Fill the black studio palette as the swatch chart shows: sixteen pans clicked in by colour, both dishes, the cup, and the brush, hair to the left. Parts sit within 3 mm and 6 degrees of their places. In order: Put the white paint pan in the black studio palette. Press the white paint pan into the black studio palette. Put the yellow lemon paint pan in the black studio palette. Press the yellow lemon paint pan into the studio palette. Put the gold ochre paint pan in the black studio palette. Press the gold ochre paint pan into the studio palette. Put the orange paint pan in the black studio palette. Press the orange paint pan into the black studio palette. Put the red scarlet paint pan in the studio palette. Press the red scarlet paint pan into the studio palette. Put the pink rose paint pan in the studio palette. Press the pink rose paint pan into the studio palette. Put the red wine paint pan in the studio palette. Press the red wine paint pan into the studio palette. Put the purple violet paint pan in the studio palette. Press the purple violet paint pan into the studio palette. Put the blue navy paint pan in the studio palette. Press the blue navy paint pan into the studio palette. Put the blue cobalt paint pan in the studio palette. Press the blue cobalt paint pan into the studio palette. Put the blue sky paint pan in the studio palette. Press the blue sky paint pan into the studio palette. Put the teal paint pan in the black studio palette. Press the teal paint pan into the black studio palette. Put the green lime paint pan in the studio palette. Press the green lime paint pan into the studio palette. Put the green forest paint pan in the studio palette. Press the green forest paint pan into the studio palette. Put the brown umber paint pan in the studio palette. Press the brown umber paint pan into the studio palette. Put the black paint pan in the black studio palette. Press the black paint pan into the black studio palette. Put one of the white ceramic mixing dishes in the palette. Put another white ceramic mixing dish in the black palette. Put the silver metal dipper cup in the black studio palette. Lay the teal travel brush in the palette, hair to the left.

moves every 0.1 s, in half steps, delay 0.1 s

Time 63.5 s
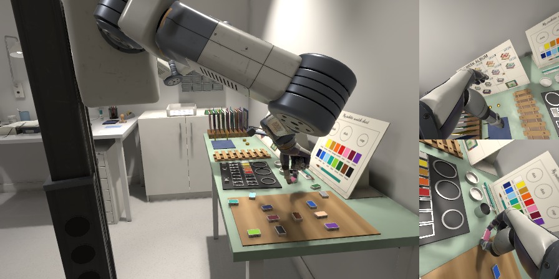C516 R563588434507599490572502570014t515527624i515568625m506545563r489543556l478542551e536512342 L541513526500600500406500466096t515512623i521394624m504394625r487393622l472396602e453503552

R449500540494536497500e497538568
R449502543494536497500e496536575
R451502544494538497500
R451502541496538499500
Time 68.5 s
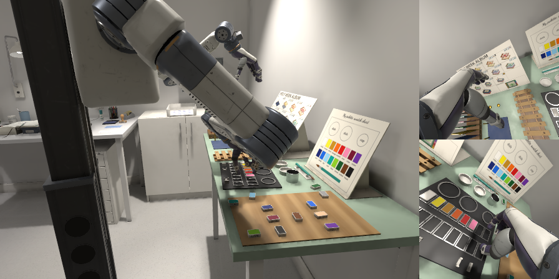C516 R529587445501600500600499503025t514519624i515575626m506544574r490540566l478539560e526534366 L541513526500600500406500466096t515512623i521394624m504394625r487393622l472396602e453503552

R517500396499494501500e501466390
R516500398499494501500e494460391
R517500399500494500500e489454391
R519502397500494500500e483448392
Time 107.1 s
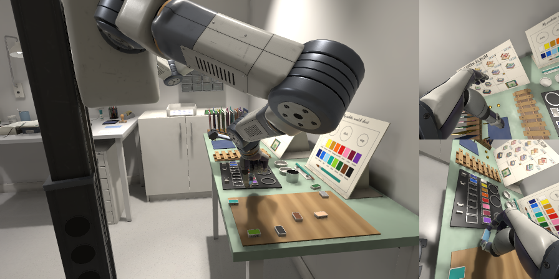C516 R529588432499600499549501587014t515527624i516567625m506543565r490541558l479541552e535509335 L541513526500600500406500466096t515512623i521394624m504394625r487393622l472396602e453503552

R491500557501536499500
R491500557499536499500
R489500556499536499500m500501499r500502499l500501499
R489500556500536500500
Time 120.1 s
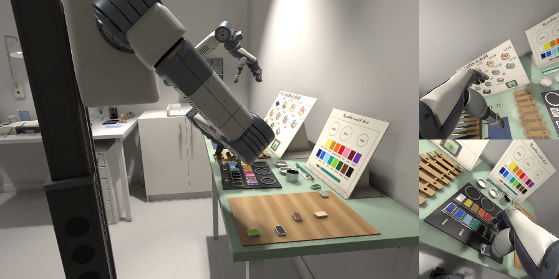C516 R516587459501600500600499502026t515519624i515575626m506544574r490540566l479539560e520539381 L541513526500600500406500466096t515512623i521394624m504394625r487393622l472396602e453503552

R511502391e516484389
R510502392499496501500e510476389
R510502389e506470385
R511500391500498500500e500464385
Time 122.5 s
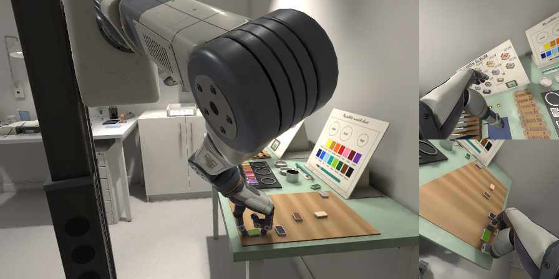C516 R524595376500600499599500510017t515524624i515569625m506544573r490540565l478539559e510503303 L541513526500600500406500466096t515512623i521394624m504394625r487393622l472396602e453503552

Rt500497501
hold
Rt500505500i500495500
Rt500502500i500498500
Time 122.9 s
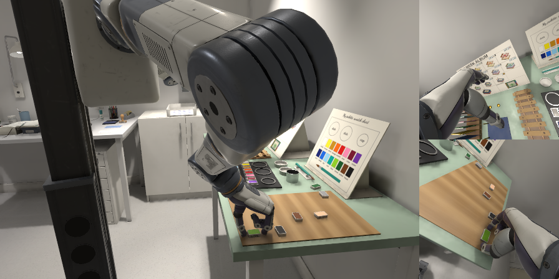C516 R524595376500600500599500510021t515522624i515572625m506544574r490540566l478539559e510504303 L541513526500600500406500466096t515512623i521394624m504394625r487393622l472396602e453503552

Rt501507499i501494499m500500498r500500498l501500499
Rt501508498i501492498m500500497r500500497l501500497
R500498500m500500497
R500484503t500507499m500500497r500500497
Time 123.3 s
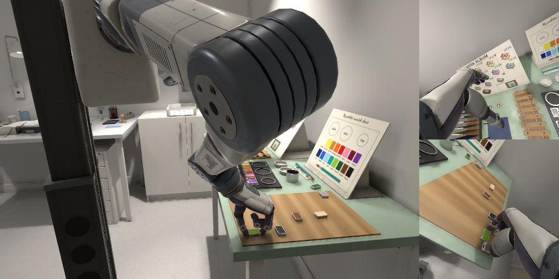C516 R524595376500600500599500510014t515527624i515568625m506544572r490540564l479539558e510503303 L541513526500600500406500466096t515512623i521394624m504394625r487393622l472396602e453503552

R501468514t500506499i501493499m500500497r500500497l501500498
R500464547500502500500m500500497l501501498
R499470581500504500500t500507499m500500497r500500497l500500498e540548554
R498482605i501492499m500500497l500500498e553570582
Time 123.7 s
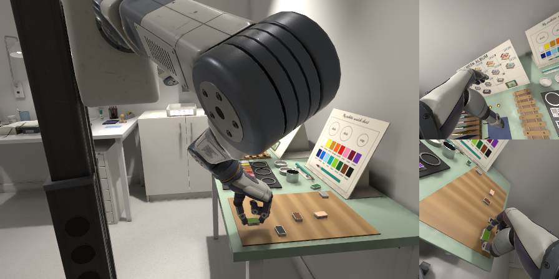C516 R523589383500600500600500509014t515527624i516567625m506544568r490540561l479540555e511504305 L541513526500600500406500466096t515512623i521394624m504394625r487393622l472396602e453503552

R499494616500502500500i501492498m500500497r500501497l500500498e550580599
R497500618500504500500e542580610
R496500616500504500500t501508498m500500497r500501498l500501498e534572616
R496498616500504500500e526562619
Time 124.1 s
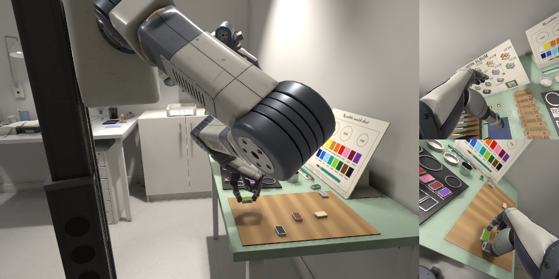C516 R523588407500600500600500507014t515526624i516567625m507544565r490541558l479540553e521520324 L542513526500600500406500466096t515512623i521394624m504394625r487393622l472396602e453504552

R497500615500504500500m500501498r499501499e517554620
R497500618e510546621
R499500616500504500500r499501499l500501499e504536619
R497500615e497528618
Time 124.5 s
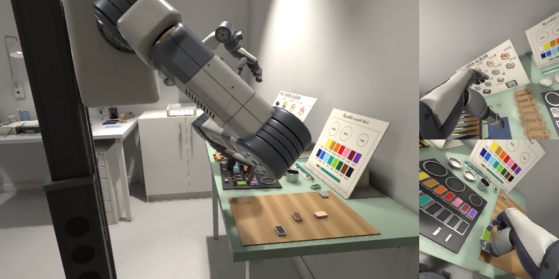C516 R522588431500600500600500504014t515527624i516567625m507545562r490542557l478541552e525531349 L541513526500600500406500466096t515512623i521394624m504394625r487393622l472396602e453503552

R496500616500504500500e493522616
R497502612e487516611
R497506603501502499500e484510600
R497514574501502499500
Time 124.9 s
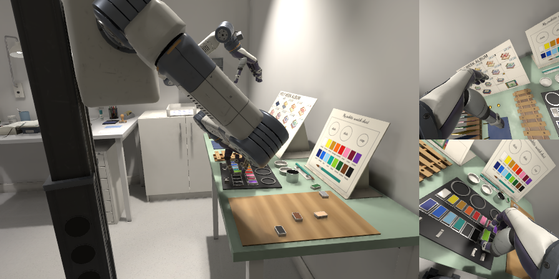C516 R522588455499600499600501502014t515527624i516567625m506545562r490542556l478542551e524536373 L541513526500600500406500466096t515512623i521394624m504394625r487393622l472396602e453503552

R500520541
R501516517
hold
hold
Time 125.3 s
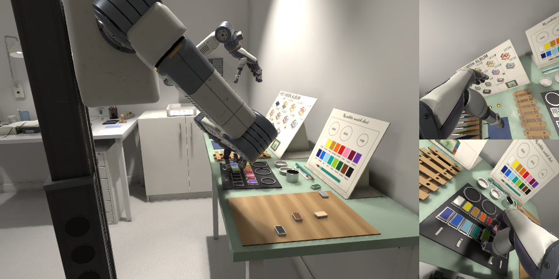C516 R522591463500600500600500501014t515527624i516567625m506545562r490542556l478542551e521537384 L541513526500600500406500466096t515512623i521394624m504394625r487393622l472396602e453503552

hold
R499502499500504500500
R497506497500506500500
R497512497
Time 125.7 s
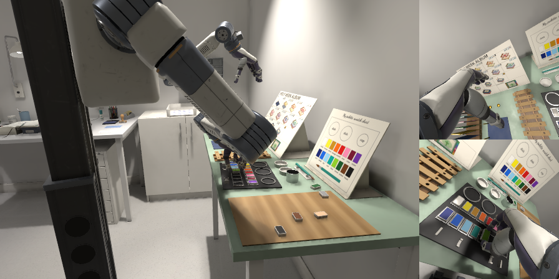C516 R521592463500600500600500499014t515527624i516567625m506545562r490542556l478542551e521538384 L541513526500600500406500466096t515512623i521394624m504394625r487393622l472396602e453503552

R499514499
R500510500
hold
hold
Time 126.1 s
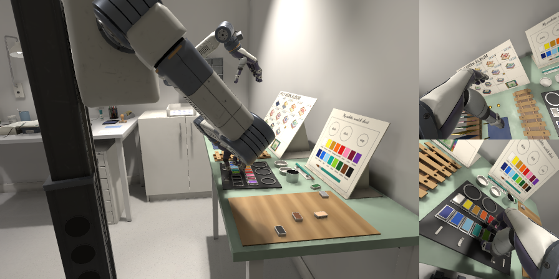C516 R521594463500600500600500498014t515526624i516567625m506545562r490542556l478542551e520539384 L541513526500600500406500466096t515512623i521394624m504394625r487393622l472396602e453503552

Rt501506499i500495499r500501500
R500498500t500502500i500498500
R500496500t500499500i500501500r500499500
R500494500t500497500i501503500r500499500
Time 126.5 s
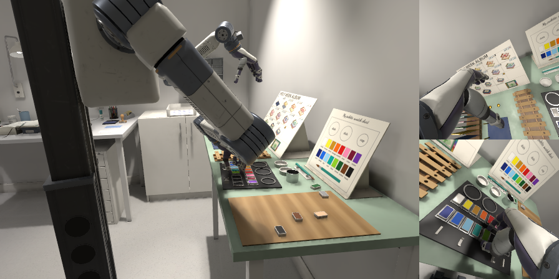C516 R521594463500600500600500498015t515526624i515568625m506545562r490543556l478542551e520539384 L541513526500600500406500466096t515512623i521394624m504394625r487393622l472396602e453503552

R500488500t500495500i500505500
R497482500t500493500i500506500m500499505r500499504l500499504
R484486499t500495500m500499506l500499503
R472492501m500501507r500499508l501498506
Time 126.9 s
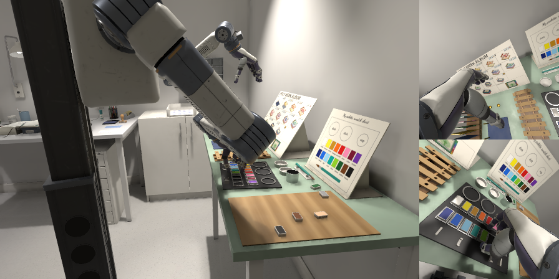C516 R521591463500600500600500498023t515520624i515573625m507544565r490541558l478541553e520538384 L541513526500600500406500466096t515512623i521394624m504394625r487393622l472396602e453503552

R468500503m500500506l501499503e492504512
R473506502m500500505l500500503
R486512501m500499504r500500502l500500502
R496518499
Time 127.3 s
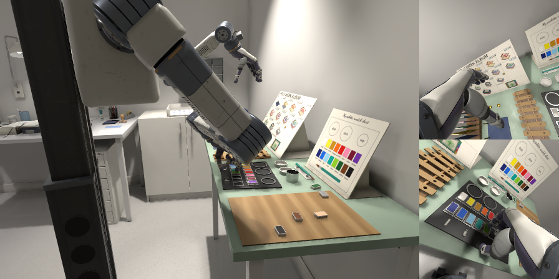C516 R515591463500600500600500498026t515519624i515575625m507544572r490540565l478540557e518539385 L541513526500600500406500466096t515512623i521394624m504394625r487393622l472396602e453503552

R499520499r500500501
R499524499i500500501l501500501
hold
Ri500501501
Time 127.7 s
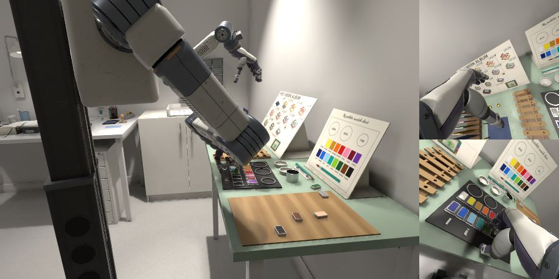C516 R515592463502600501600498498025t515519624i515574625m507544574r490540566l479540559e518540386 L541512525500600500406500466096t515512623i521394624m504394625r487393622l472396602e453503552

hold
hold
R498504496i500502501
R498486496
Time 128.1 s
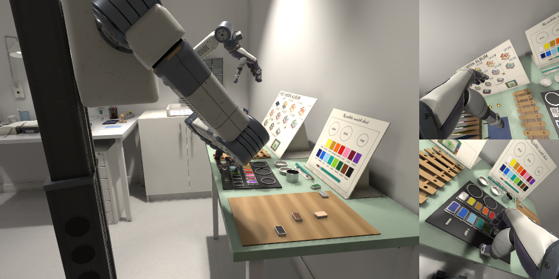C516 R515592463503600501600497498025t515519624i515574625m507544574r490540566l479540559e517540386 L541513526500600500406500466096t515512623i521394624m504394625r487393622l472396602e453503552

R503470497499498504500i500501501
R511460497500496503500
R539466484499492501500i500499500e536474476
R570472472500488500500e548464454
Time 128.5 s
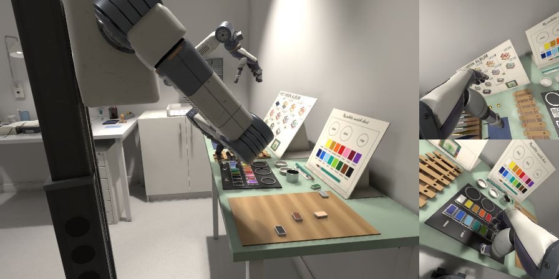C516 R516586462500600500600500501026t515519624i515576626m507544574r490540566l479540559e519539385 L541513526500600500406500466096t515512623i521394624m504394625r487393622l472396602e453503552

R592484465500486500500e550460437
R599494464501486501500e543460433
R602498461500486500500e537460431
R602498461500486500500e531460434
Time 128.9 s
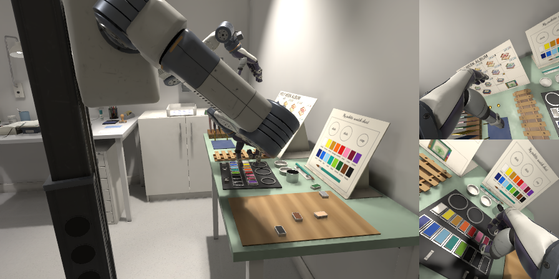C516 R535583455500600500599500510026t515519624i515575626m507544574r490540566l479540559e529531373 L542513526500600500406500466096t515512623i521394624m504394625r487393622l472396602e453503552

R602500461500486500500e526460437
R602500461500486500500e520462443
R602500461500486500500e518464448
R602500461500486500500e515466454
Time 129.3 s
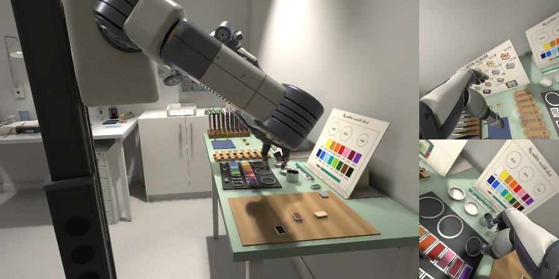C516 R557583447500600499598500521026t515519624i515575626m507544574r490540566l479540559e535523360 L541513526500600500406500466096t515512623i521394624m504394625r487393622l472396602e453503552

R602502461501484499500e513466460
R599506464503484500500
R591522467503486500500
R573538472500488500500
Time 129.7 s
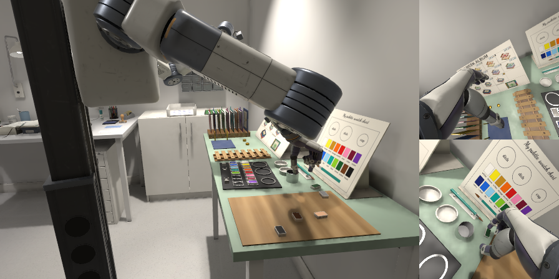C516 R578584439500600500595500532026t515519624i515575626m507544574r490540566l479540559e538516352 L541513526500600500406500466096t515512623i521394624m504394625r487393622l472396602e453503552

R543544483500492500500
R515540495501494499500
R500526500
hold
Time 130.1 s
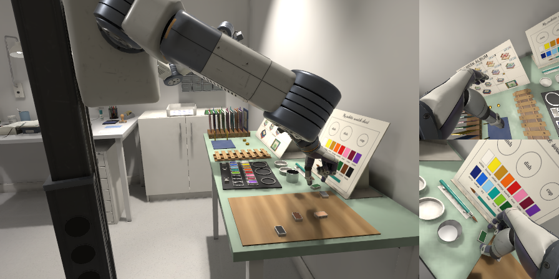C516 R586593436500600500593500537026t515519624i515575626m507544574r490540566l479540559e537516352 L542513526500600500406500466096t515512623i521394624m504394625r487393622l472396602e453503552

hold
hold
R501512501i500498499
R501524501499500501500t500505500i500493499m500500499r500500499
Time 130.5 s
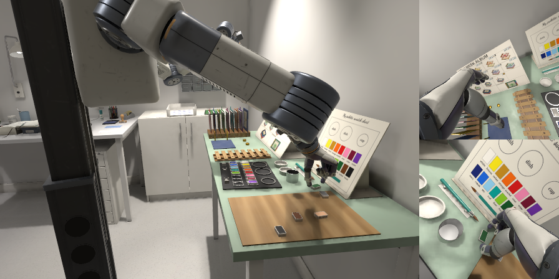C516 R586593436500600500593500537026t515519624i515575626m507544574r490540566l479540559e537517352 L541513526500600500406500466096t515512623i521394624m504394625r487393622l472396602e453503552

R499520501t500503500i500497500m500500501r500500501
R500508500t500504500i500496500m499500500r500500499
Rt500501500i500501500m500500501r500500501
hold
Rt500505500i500496500
Ri500494500
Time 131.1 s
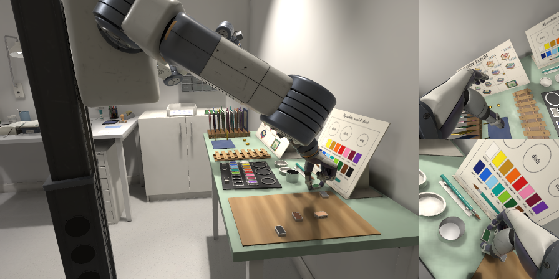C516 R586596436500600500593500537020t515522624i515571625m506543574r490540566l479540559e536519353 L541513526500600500406500466096t515512623i521394624m504394625r487393622l472396602e453503552

Ri500496500
Rt500501500i500499500
Rt500505499i501496499m500500499r500500499
Rt500509498i501492498m500500497r500500497l500500497
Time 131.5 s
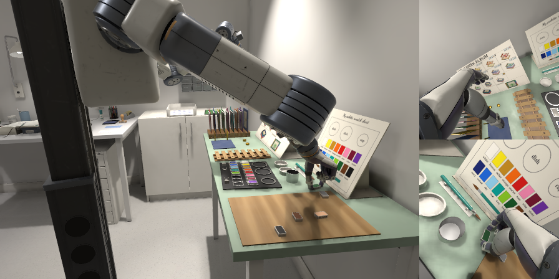C516 R586596436500600500593500537015t515525625i515568626m507543574r490540566l479540559e536519353 L541513526500600500406500466096t515512623i521394624m504394625r487393622l472396602e453503552

R500498500
R500486500i501491498m500500497r500500497
R497468500499502499500t501508498m500500497r500500497l501501498e510482493
R485448505499506499500m500500497l501501498
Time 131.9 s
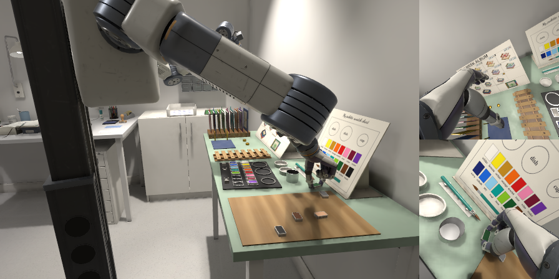C516 R586594436500600500593501537014t515527624i515567625m507544571r490540563l479540556e536518353 L542513526500600500406500466096t515512623i521394624m504394625r487393622l472396602e453503552

R464440513500510500500m500500497r500500497l501501498
R434452521500514500500m500500497r500500497l500500498
R415472527500514500500
R402490532500514500500m500500497r500501497l500500498e492522520
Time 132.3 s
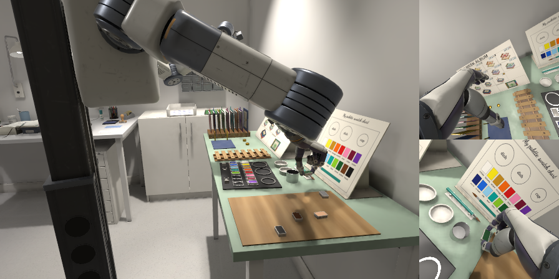C516 R576584439500600500596500529014t515527624i515567625m507544567r490540560l479541554e537516351 L541513526500600500406500466096t515512623i521394624m504394625r487393622l472396602e453503552

R402500532499514501500e491526530
R399502532499514501500e487530537
R399502532499514501500m500501498r500501499l500501499e483534542
R399500532500514500500e481536547
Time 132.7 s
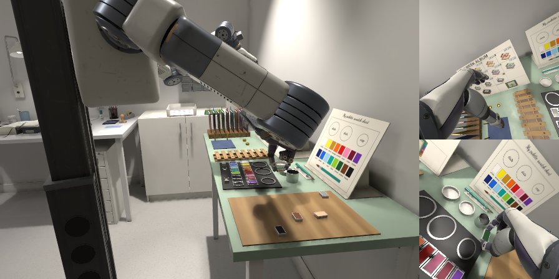C516 R555583446500600500598500520014t515527624i515567625m507544565r490541557l479541552e535521357 L542513526500600500406500466096t515512623i521394624m504394625r487393622l472396602e453503552

R401500531500514500500e478538550
R399502532500514500500r499501499e474540558
R405506529499514501500e470540559
R412518527499512501500e464540554
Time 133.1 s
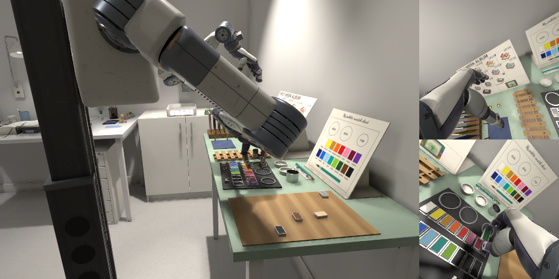C516 R534583452500600500600500509014t515527624i515567625m507545563r490542557l478542551e530529367 L541513526500600500406500466096t515512623i521394624m504394625r487393622l472396602e453503552

R427530523500512500500e462536547
R455536513500508500500
R482534505500506500500
R499522501
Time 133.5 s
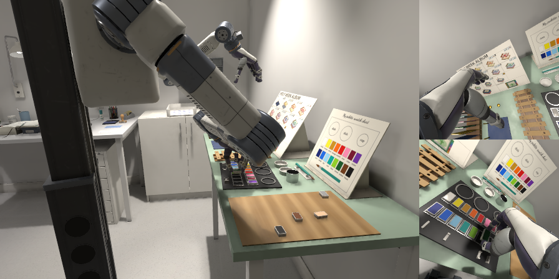C516 R521589456500600500600500502014t515527624i515567625m507545563r490542556l478542551e523537377 L541513526500600500406500466096t515512623i521394624m504394625r487393622l472396602e453503552

hold
hold
R499500499
hold
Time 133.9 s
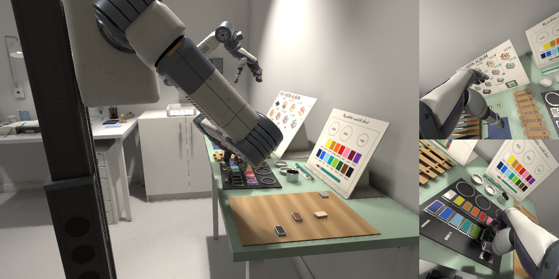C516 R521591456500600500600500501014t515527624i515567625m507545563r490542556l478542551e522538377 L542513526500600500406500466096t515512623i521394624m504394625r487393622l472396602e453503552

hold
R500504500
R500508503500502500500
R499512501
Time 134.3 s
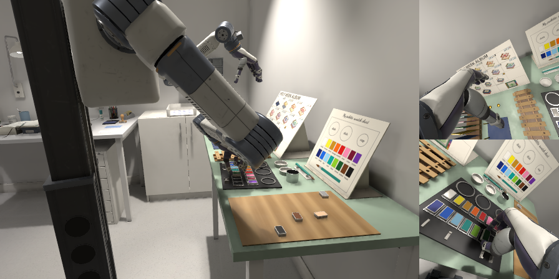C516 R521592456500600500600500501014t515527624i515567625m507545563r490542556l478542551e522538377 L541513526500600500406500466096t515512623i521394624m504394625r487393622l472396602e453503552

R500514500
hold
R500504500
hold
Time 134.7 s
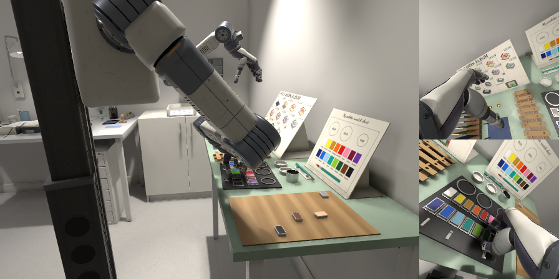C516 R521594456500600500600500500014t515527624i515567625m507545563r490542556l478542551e521539377 L541513526500600500406500466096t515512623i521394624m504394625r487393622l472396602e453503552

hold
R500500500t501506499i501494499
R500498500t500502500i500498500
Rt500499500i500501500
R500496500t500497500i500503500
R500488500t500495500i500505500
